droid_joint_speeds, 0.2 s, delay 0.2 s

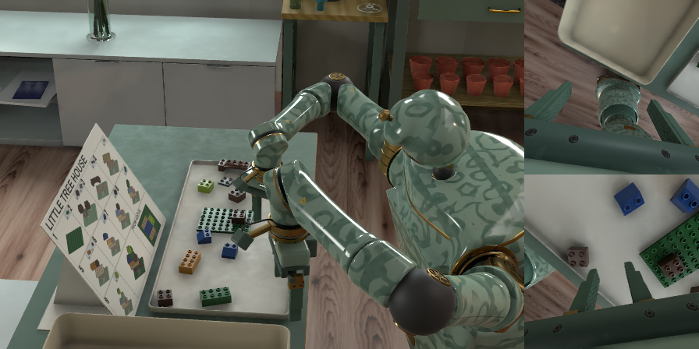R joints 115 81 -99 131 -124 108 -31, 402 -343 860, 1 0 -100, 73 -68 0, 38. L joints 143 39 -99 106 162 -119 107, 462 164 1059, 0 0 -100, 0 -100 0, 110. Torso joints 189. Base. Camera 720 1307 2002, -16 -84 -52, -98 18 1

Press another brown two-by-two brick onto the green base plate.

[-0.23, -0.17, 0.01, 0.23, -0.11, -0.19, 0.94, 0.65, 0.00, 0.00, 0.00, 0.00, 0.00, 0.00, 0.00, 0.00, 0.000, 0.000, 0.000, 0.00]
